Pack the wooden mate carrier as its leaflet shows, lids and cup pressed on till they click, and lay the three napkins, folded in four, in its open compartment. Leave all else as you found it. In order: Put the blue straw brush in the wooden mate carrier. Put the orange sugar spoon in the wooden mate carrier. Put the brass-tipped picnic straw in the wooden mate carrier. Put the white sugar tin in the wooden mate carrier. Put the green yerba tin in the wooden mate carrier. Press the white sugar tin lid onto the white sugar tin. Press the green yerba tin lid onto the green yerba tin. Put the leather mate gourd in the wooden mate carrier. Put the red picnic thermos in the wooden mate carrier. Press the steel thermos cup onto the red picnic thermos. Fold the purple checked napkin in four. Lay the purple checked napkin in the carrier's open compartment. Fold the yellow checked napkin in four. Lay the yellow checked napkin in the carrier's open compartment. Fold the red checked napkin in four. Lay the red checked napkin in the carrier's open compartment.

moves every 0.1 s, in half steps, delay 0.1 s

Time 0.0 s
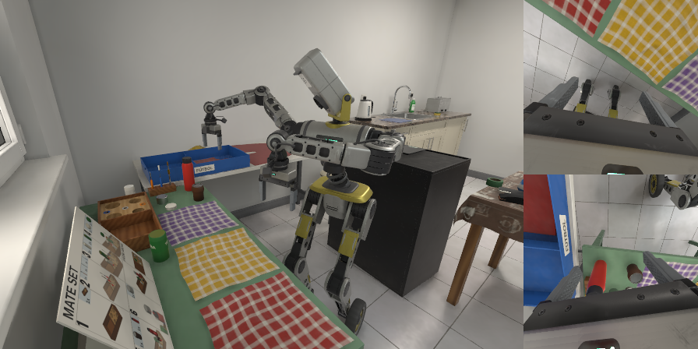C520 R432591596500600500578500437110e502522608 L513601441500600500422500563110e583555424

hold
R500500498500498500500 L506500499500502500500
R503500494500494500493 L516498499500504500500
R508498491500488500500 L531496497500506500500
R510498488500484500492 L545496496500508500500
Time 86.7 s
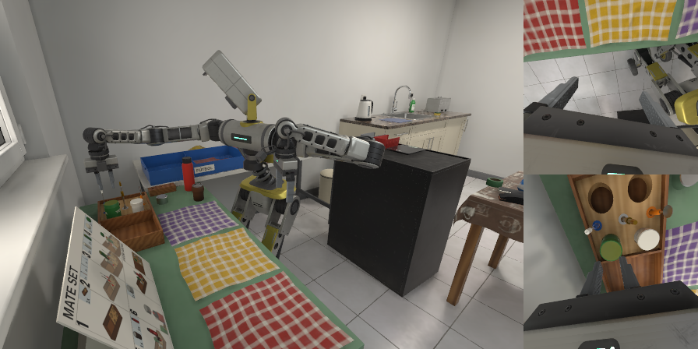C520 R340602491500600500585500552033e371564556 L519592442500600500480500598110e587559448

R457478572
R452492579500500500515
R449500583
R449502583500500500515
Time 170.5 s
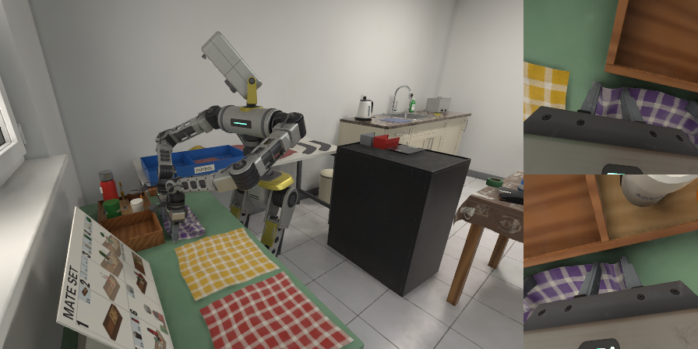C520 R389649502485598491448500585036e377576574 L412649464485598491448500586035e486576446

hold
R500508502500500500495 L500508498500498498496
hold
L502508498500500500500
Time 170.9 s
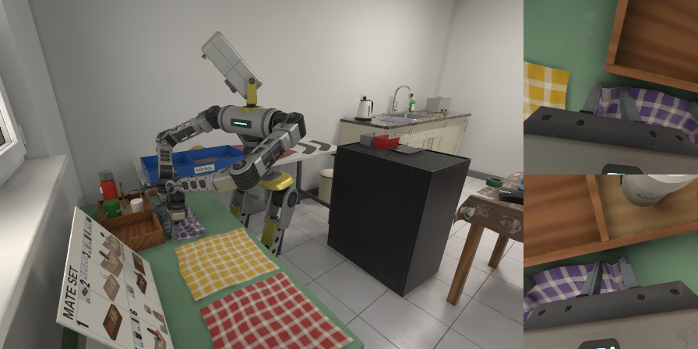C520 R389649502485598490448500585031e377576574 L412649464485598491448500585032e486576446

R500508502502500498500
R500508502502500498496 L502508498500500500496
hold
R500508502
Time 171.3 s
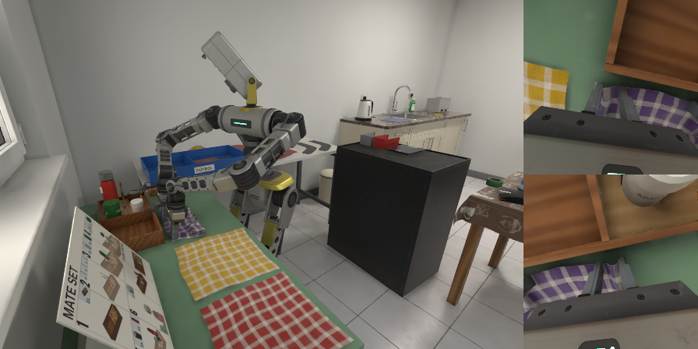C520 R389649502485598491448500585027e377576574 L412649464484598491448500586028e486576446

hold
R500508502500500500496 L500508498500500498495
hold
R500508502
hold
R500508502502500500496 L502508498500500500497
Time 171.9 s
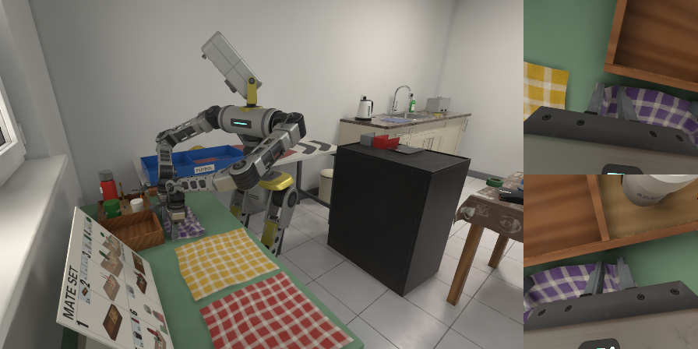C520 R389649502485598490448500585024e377576574 L412649464485598491448500586023e486576446

hold
R500508502
hold
R500508502500500498495 L500508498500498498495
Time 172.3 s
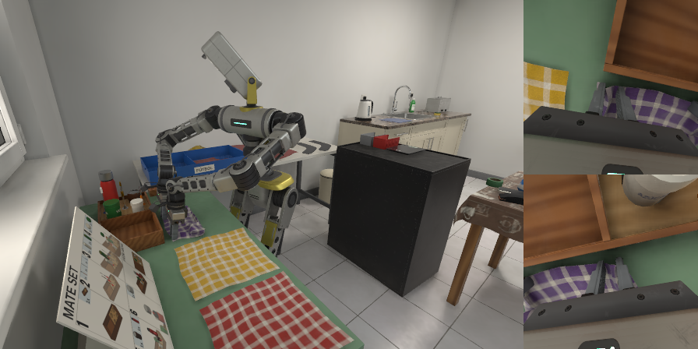C520 R389649502485598491448500585020e377576573 L412649464485598491448500586020e486576446

hold
R500508502
hold
R500508502502500500497 L502508498500500500496
hold
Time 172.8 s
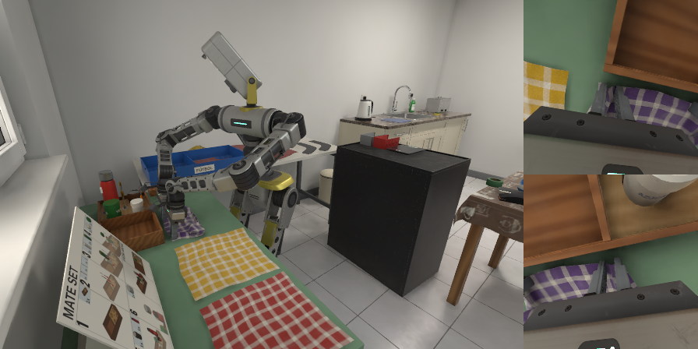C520 R389649502485598490448501585015e377576574 L412649464485599491448500585016e486576446

hold
hold
R500508502500500500494 L500508498500500498494
R500508502500500500494 L500508500500500498494
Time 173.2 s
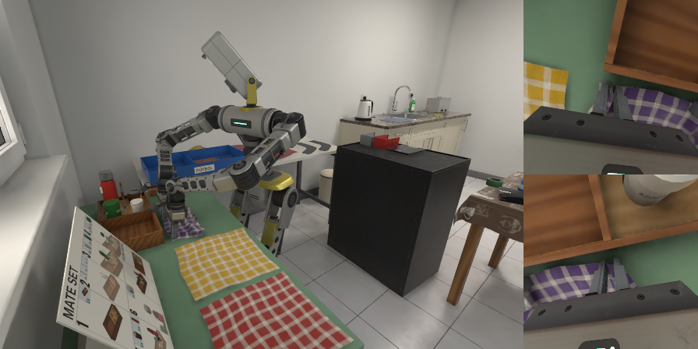C520 R389649502485598491448500585004e377576573 L412649464485598491448500585003e486576446

R500508500502500500495
hold
L500508500500500500500
hold
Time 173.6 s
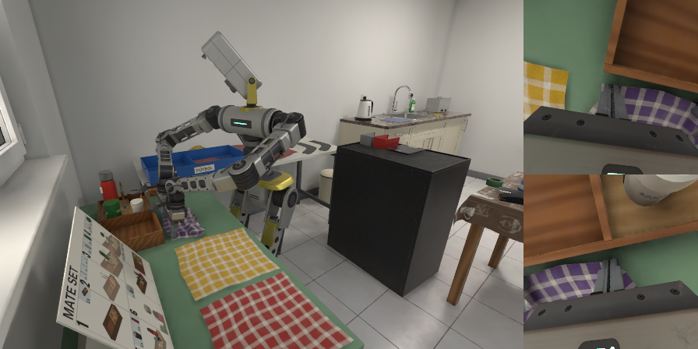C520 R389649502485598491447500585002e377576573 L412649464485598491448500585003e485576447

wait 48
R502496502 L502496500
R504484503500502498500 L504484503
R504462503 L504462503500500500495
R506444503500500498500 L506444503500500498500
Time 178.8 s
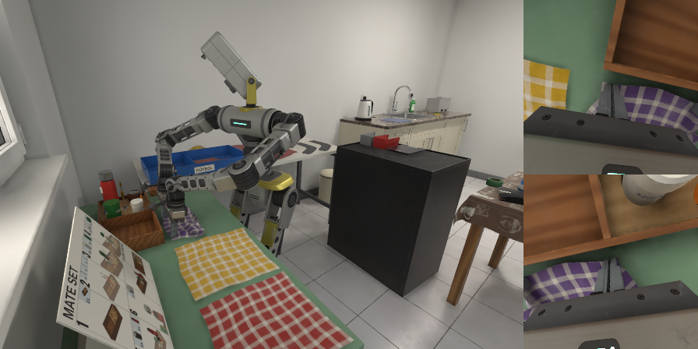C520 R389646502486599491448500586002e377575574 L412646465486599491448500585003e486575446

R508432503 L508432503e501462480
R508426503502500498500 L507426505502500498500
R509424506503500496500 L507424505503500496500
R508424503e490468500 L505424505
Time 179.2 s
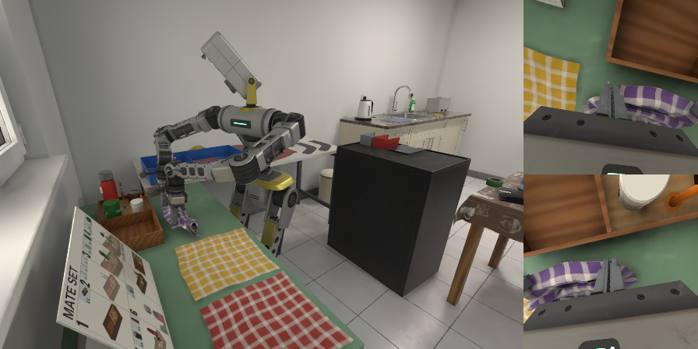C520 R391631503487599492448500585002e375570575 L414631465487599492448500585002e487568442

R502424500e490466496 L502424502
R496424497 L496424497
R491426494 L491426494
R487426492 L487426494
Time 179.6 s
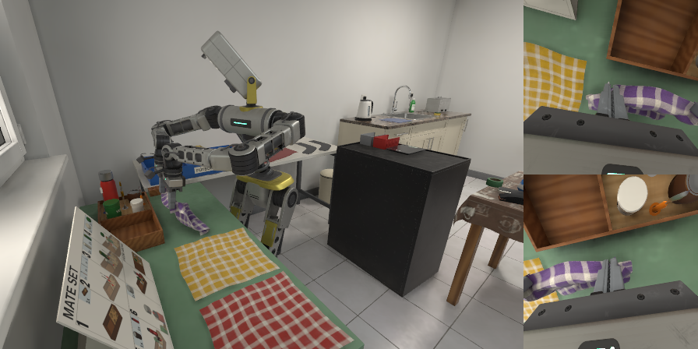C520 R391612502488599492448500585002e372562574 L413612465488599492448500586002e486559439

R484426489500500502500 L483424491500500502500
R484426489 L484424489
R484426489500500502500 L484426489498500502500e485454506
R484426489 L482428489e489454506
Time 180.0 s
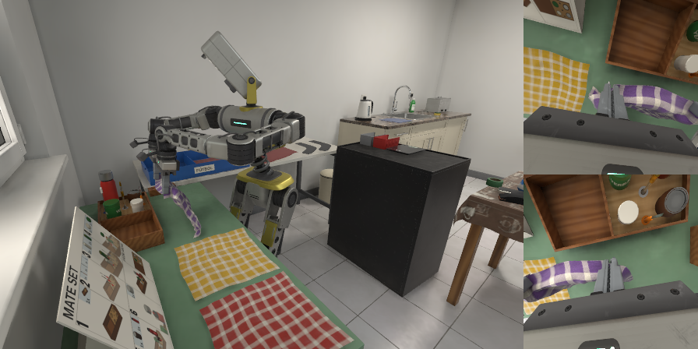C520 R387596500486599492448500585002e371557571 L410596463486599492448500586002e483550440

R483434491500500502500 L483434491
R485444491e495466491 L487444492500498502500
R491460494e497466493 L491460494
R495472495e499476496 L495472495
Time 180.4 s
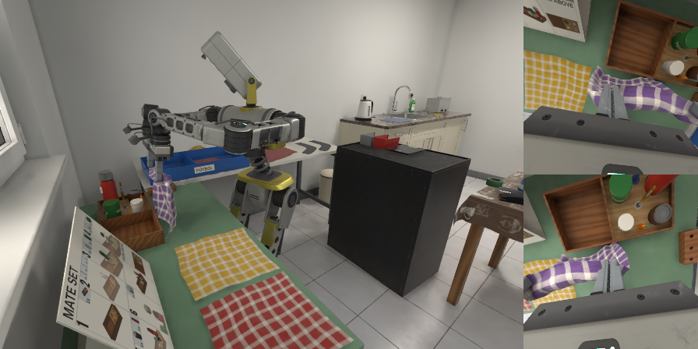C520 R384583499486599491448500585002e370551569 L407583462485599491448500585002e481543442

R496488497e498488502 L496488497
R498498500498500502500e499496504
R500500500
R500498500500500500500 L500496500
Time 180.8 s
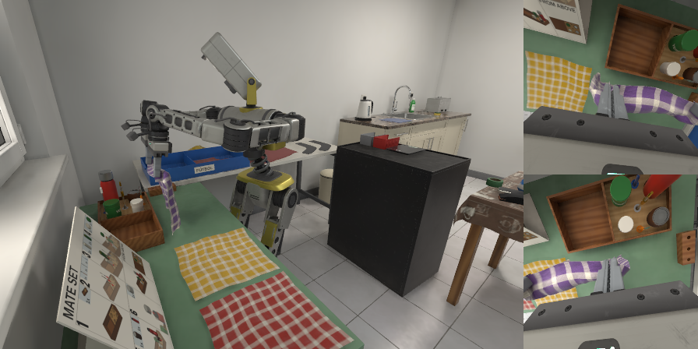C520 R384582498485598491448500585002e370549569 L406582461485599491448500585002e481542442

hold
hold
hold
hold
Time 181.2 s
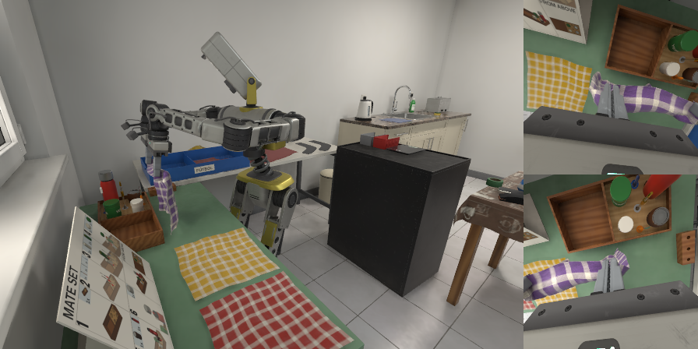C520 R384582498485598491448500585002e370549569 L407582461485599491448500585002e481542442

hold
hold
hold
hold
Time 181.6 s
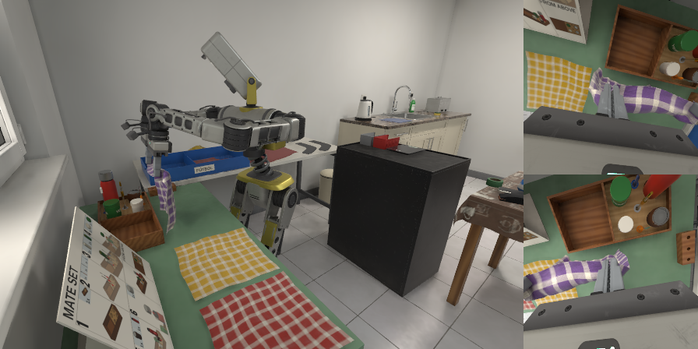C520 R384582498485598491448500585002e370549568 L407582461485599491448500585002e481542442

hold
hold
hold
hold
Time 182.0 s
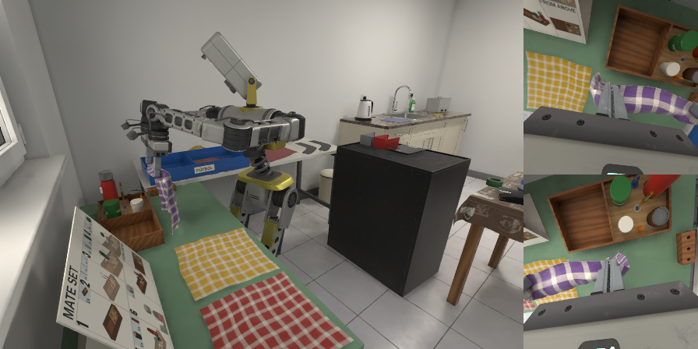C520 R384582498485598491448500585002e370549568 L407582461485599491448500585002e481542442

hold
hold
hold
hold
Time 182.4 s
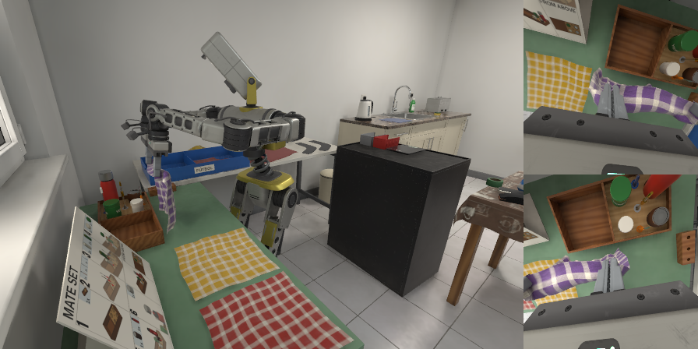C520 R384582498485598491448500585002e370549568 L407582461485599491448500585002e481542442

hold
hold
hold
hold
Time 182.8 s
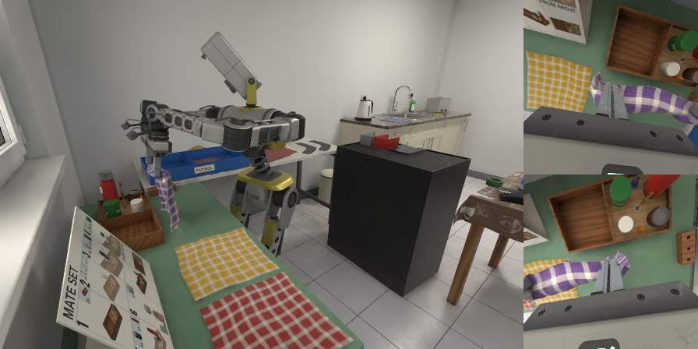C520 R384582498485598491448500585002e370549569 L407582461485599491448500585002e481542442

hold
hold
hold
hold
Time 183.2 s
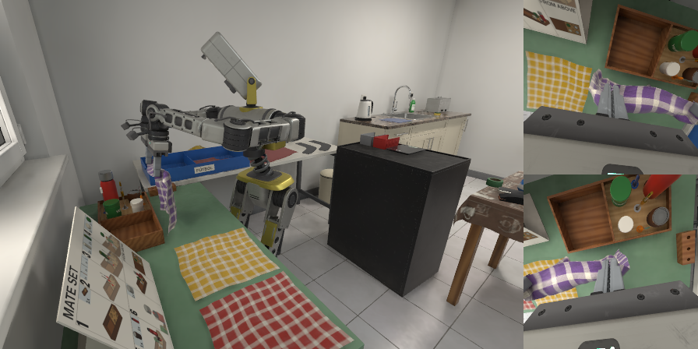C520 R384582498485598491448500585002e370549569 L407582461485599491448500585002e481542442

hold
hold
hold
hold
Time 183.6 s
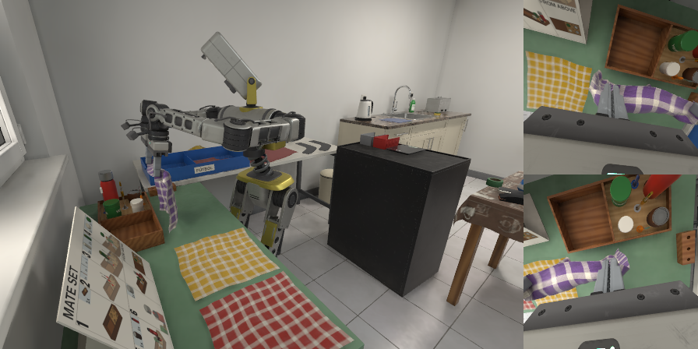C520 R384582498485598491448500585002e370549569 L407582461485599491448500585002e481542442

hold
hold
hold
hold
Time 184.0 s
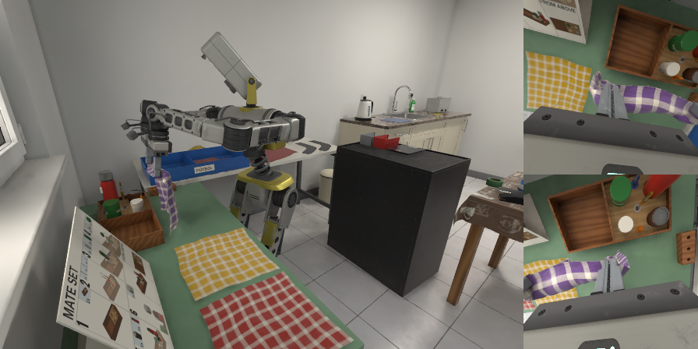C520 R384582498485598491448500585002e370549569 L407582461485599491448500585002e481542442

hold
hold
hold
hold
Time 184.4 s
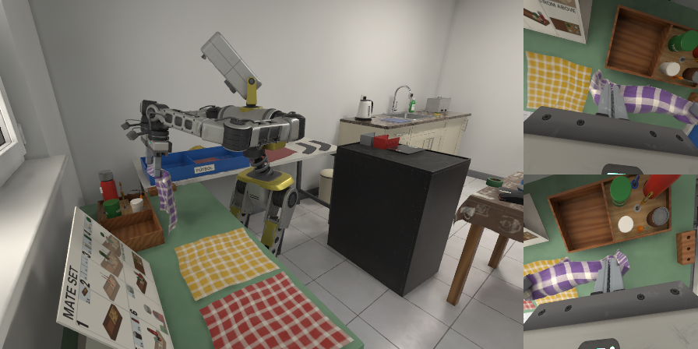C520 R384582498485598491448500585002e370549569 L407582461485599491448500585002e481542442

hold
R508508503500500498500 L507508505500500498500
R515518509503500494500 L515518509503500496500
R522526514505500493500 L522528512503500492500
R526532517506500491500 L526532517506500491500
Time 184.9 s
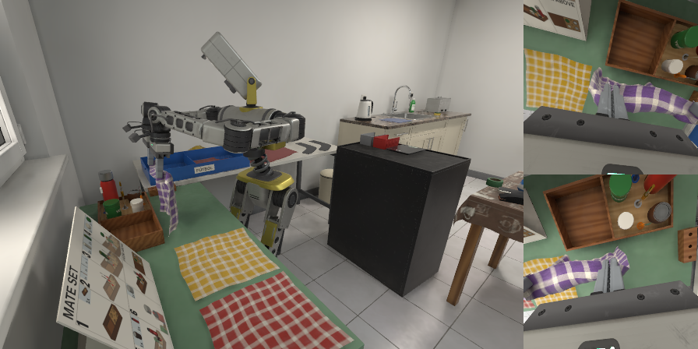C520 R386584499488599492448500585002e370550569 L409584463487599492448500585002e481543441

R529536519506500491500 L529536519506500491500
R531534520506500491500 L531534518506500491500
R533532520506500491500 L533532520506500491500
R533532520506500491500 L533532520505500493500
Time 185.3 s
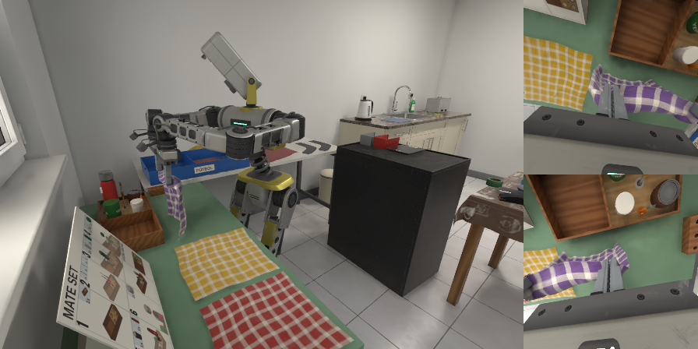C520 R393593504495600497448500585002e371553571 L416592467495600497448500585002e484549440

R533532520506500491500 L533532520503500494500
R533530520506500491500 L533530520503500494500
R531530522506500491500 L533530522503500492500
R531532522506500491500 L533532520505500493500e511514494
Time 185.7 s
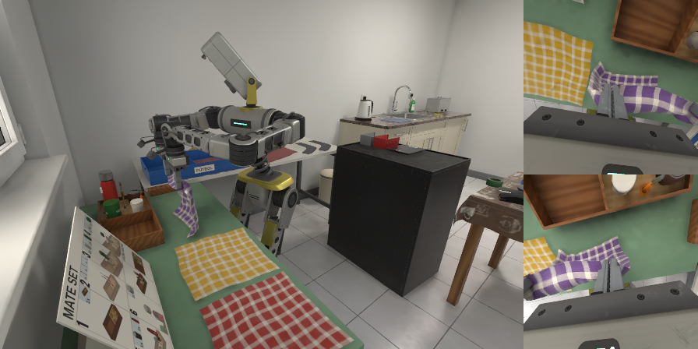C520 R401599508502600501448500585002e371556573 L423599471499600499448500585002e486554438

R533532520506500491500 L533532520505500493500
R533532518505500493500 L531532520505500495500
R528536517503500494500 L528536517503500496500
R522538514 L522540514
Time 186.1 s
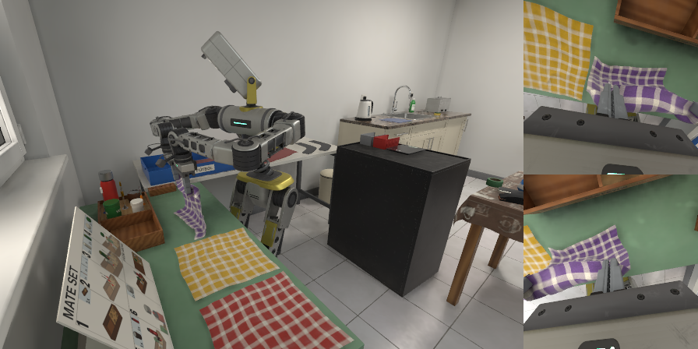C520 R407607512507600505448500585002e372559574 L430607476503600502448500585002e489558437

R516542511 L516542511
R513544508498500502500 L513544508498500502500
R509546506497500504500 L509546506497500504500
R507546505497500506500 L508546503497500506500
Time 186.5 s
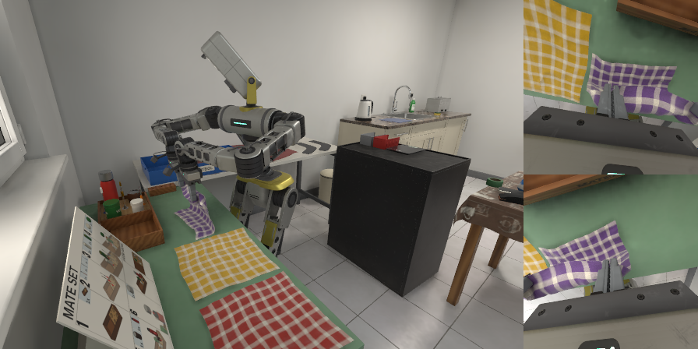C520 R410615514507600504448500585002e372562576 L433615477503600501448500585002e491562436

R500548500495500507500 L502546500497500506500
R495546495494500509500 L494546497497500508500
R487544492494500511500 L487546492494500509500
R482544489492500513500 L482544489494500509500
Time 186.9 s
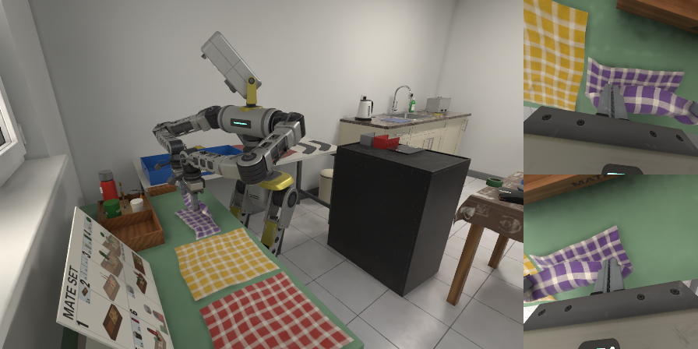C520 R409626514500600500448500585002e374567576 L432626477497600498448500585002e493568437

R478542486491500515500 L478542488494500509500
R474538483492500513500 L474540485494500509500
R472536483492500511500 L472536483494500509500e495508507
R470532483492500511500 L471532481494500511500
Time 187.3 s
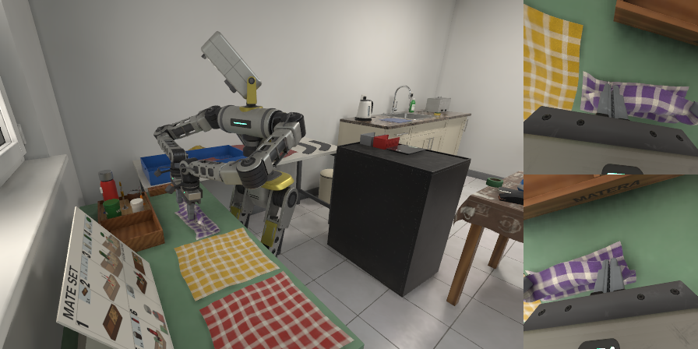C520 R404635510491599494448500585002e375570576 L427635474490599494448500585002e492571439

R476526486494500509500 L474524483494500509500
R484518489497500508500 L484518489495500505500
R491508494497500504500 L491508494497500504500
hold
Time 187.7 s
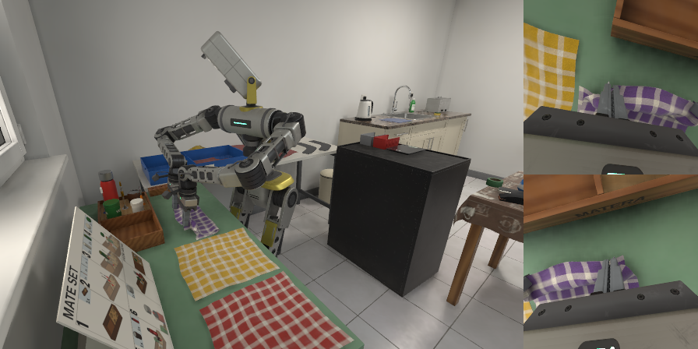C520 R400639508485599491448500585002e375572576 L423639471486599491448500585002e492573440

R498500500
hold
R502498500
R506490503503500496500 L504490503503500496500
R509478506505500493500 L509478506505500493500
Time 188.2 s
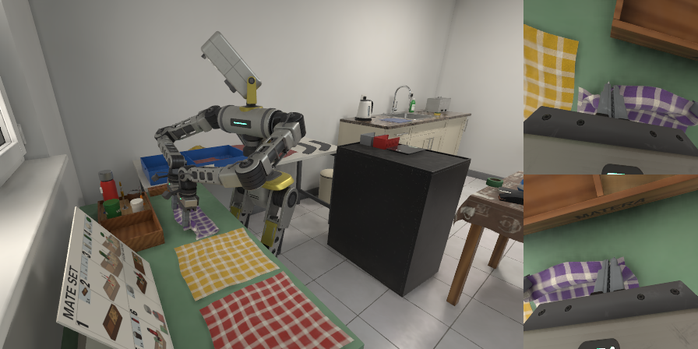C520 R400639508486599491448500585002e375571576 L423639471486599491448500585002e492572440

R513466508506500489500 L515466509506500489500
R518460511509500485500e492478499 L518460511509500485500
R522458514511500484500 L522458514509500483500
R526460517511500484500 L526460517509500483500
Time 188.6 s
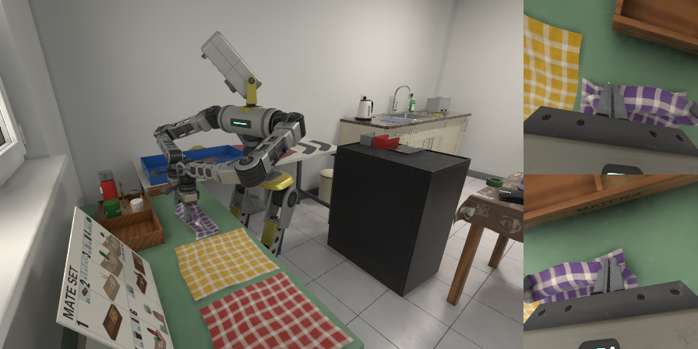C520 R403632510495600497448500585002e374567576 L426631473494600497448500585002e491569439

R531464520511500482500 L529464519508500487500
R533470520514500480500 L535470520508500489500
R537476523514500478500 L537474521506500491500
R539478523514500478500 L539478523506500491500e508488491
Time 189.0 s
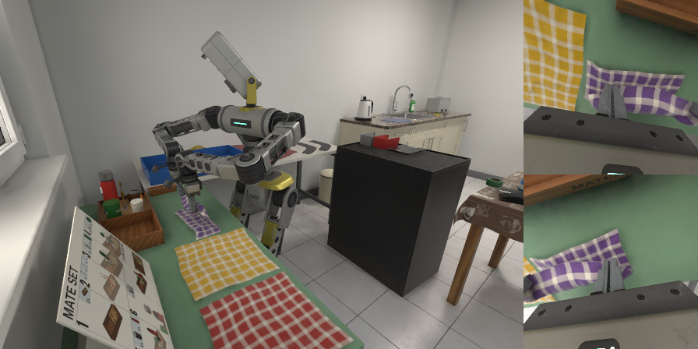C520 R410624514509599506448500585002e373565576 L433624477504600502448500586002e492567437

R538478525514500478500 L540478525506498491500
R540480525514500478500 L540480525506500491500
R540484525514500478500 L540486525506500491500
R540492525512500478500 L538494525506500491500
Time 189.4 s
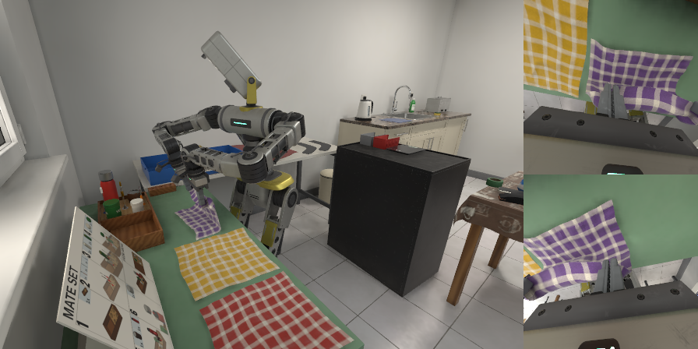C520 R418620519523596514448500585002e373565576 L440620482509599506448500585002e493566436

R535512520509500485500 L533512520503500494500
R524532514 L524530514
R511542506497500504500 L511542506
R498546500494500509500 L498546500498500502500
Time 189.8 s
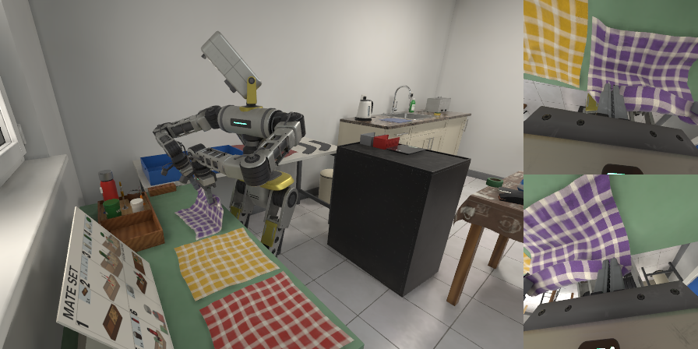C520 R425623523533592520448500585002e374568577 L448623486513599508448500585002e496569436

R487546494492500513500 L487546494497500506500
R480544486489500516500 L480544488497500508500
R474540483489500518500 L476540484495500507500
R470538483489500518500 L472538483495500507500
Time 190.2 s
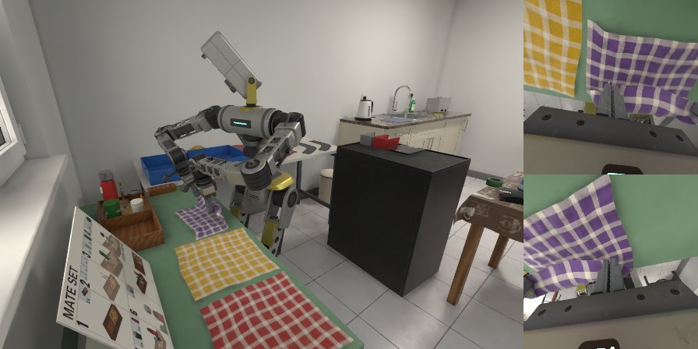C520 R423632522525596515448500585002e375571577 L445632485510599506448500585002e496572437

R469536482489500518500 L469534480496500510500
R469530480489500516500 L469530480497500508500
R474522483491500515500 L474524483497500506500
R482516489494500511500 L480516488497500506500
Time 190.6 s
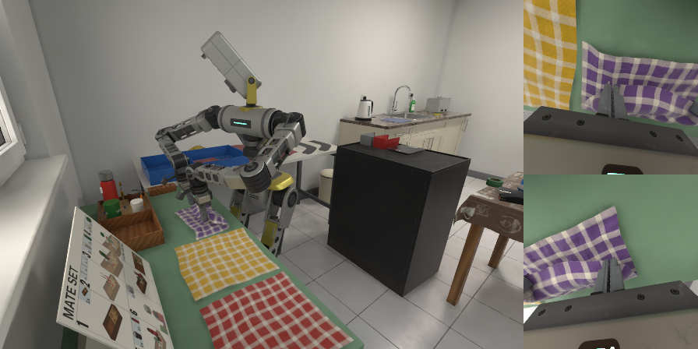C520 R416640518510599506448500585002e376573576 L439640481505600503448500585002e495575439

R489508494 L489508494497500504500
R496502497498500502500
hold
hold
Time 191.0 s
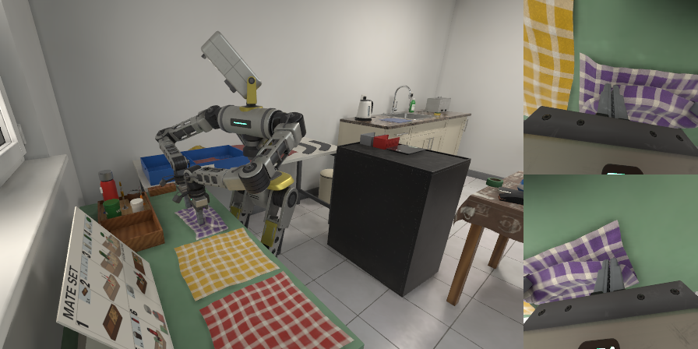C520 R414642516507600504448500585002e376573576 L436642480503600501448500585002e494576440

hold
R493502493500496502500 L497502493500496502500
R485506483497494506500e496498487 L494506489497494504500
R482510477494492509500e497498483 L491510484497492506500e503498496
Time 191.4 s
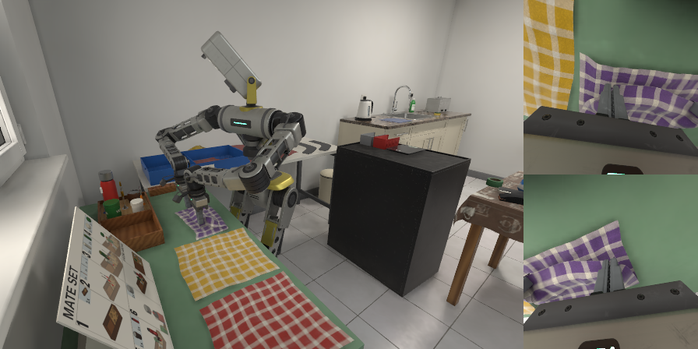C520 R413642515505600504446500584002e376573575 L436642479502600501447500584002e495576439

R480510474494492509500 L489510482497492508500
R480510472494490509500 L489508480495490507500
R478510474492490509500 L491510482495490505500
R482510477492492509500 L493512485497492506500
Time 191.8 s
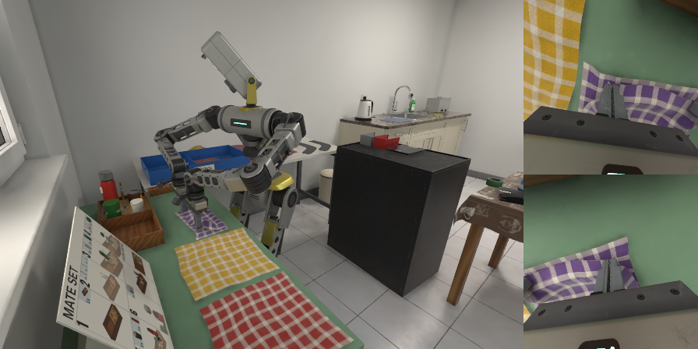C520 R409645510498600500441499581002e376574572 L434644475497600498441500581002e496576439

R485512481495494507500 L494512487497494506500
R490512488 L495512491
R493512495500498502500 L497512495500498500500
R496512497 L498514500
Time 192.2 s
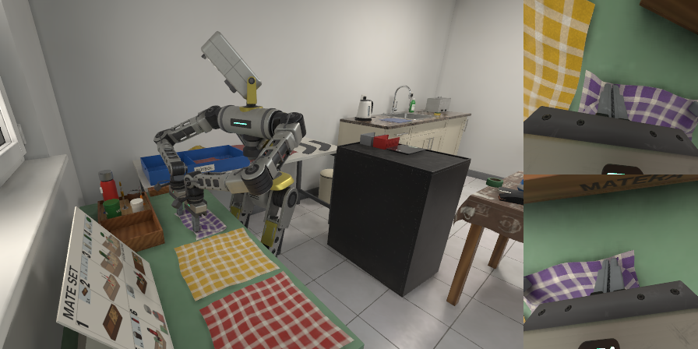C520 R406647507494600496438499579002e376575571 L433646472494600496438499579002e496577439

R498512498 L498514500
hold
hold
hold
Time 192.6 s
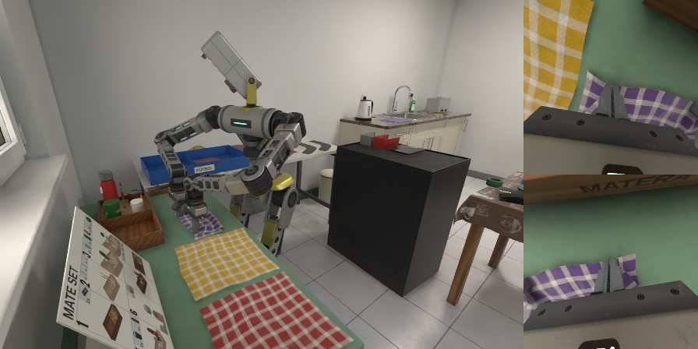C520 R405648506494600496438499578002e376575570 L432648472494600496438499578002e496578440

hold
R497502506500500500511 L503502494500500500511
R494502509500500500520 L506502491500500500520
R492502509 L506502491
R492500509500500500509 L506502491500500500509
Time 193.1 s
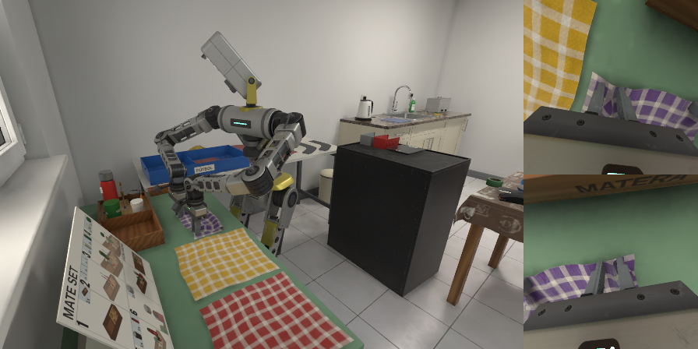C520 R404649507494600496438499578022e376575572 L433649471494600496438499579022e497578439

R492500509 L508502491
R492502509500500500509 L508502491500500500509
R492500509 L508500491
R495500507 L506500491
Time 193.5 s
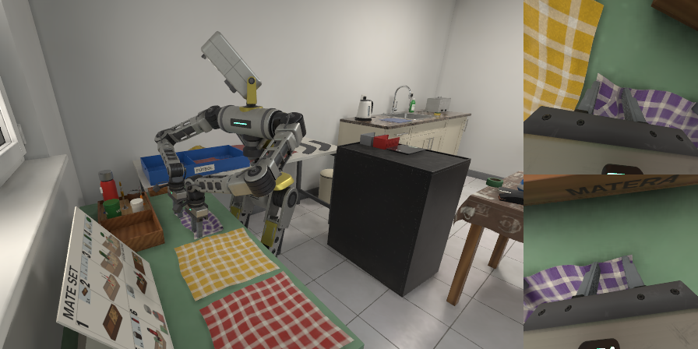C520 R403649509494600496438499578040e376574574 L434649470494600497438499579040e499578438

R497500504
hold
hold
R498494500 L500494498
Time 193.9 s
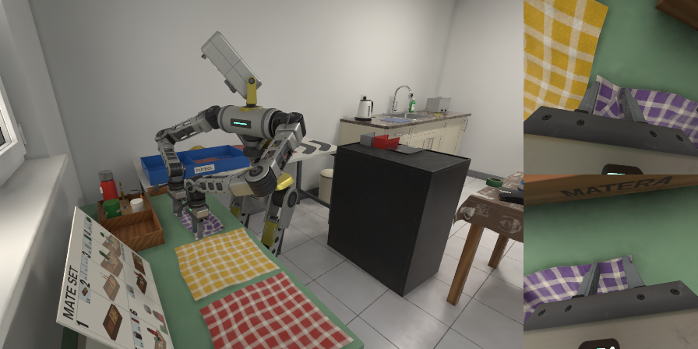C520 R402649510494600496438499578040e376574575 L435649469494600497438499579040e500577437

R500486500500500500503 L500486500500500500503
R500474500 L500476500
R500468500500500500504 L500468500
R500464500 L500464500
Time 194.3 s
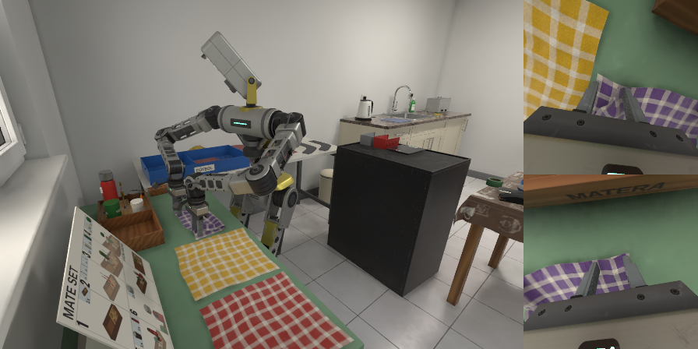C520 R402644510494600496438499578044e375572575 L435644468494600497438499579043e500575436

R500466500 L500466500
R498474500 L500472500
R500484500 L500482500500500500503e497486495
R500490500 L500492502
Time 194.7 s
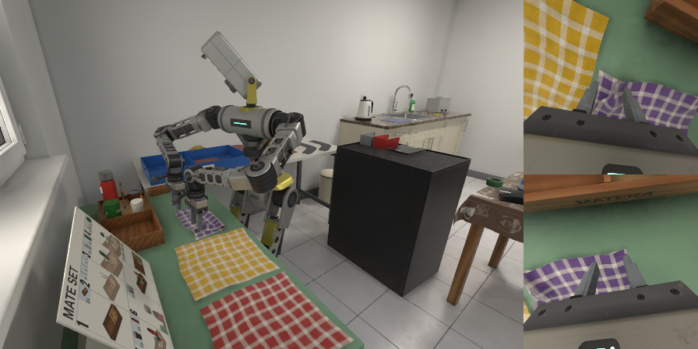C520 R402638510494600496438499578044e375570576 L435638468494600497438499579046e500572435

hold
hold
L500500500
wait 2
R505502497500500498503 L505498497500504500500
R511502496500500498507 L512496492500508498500
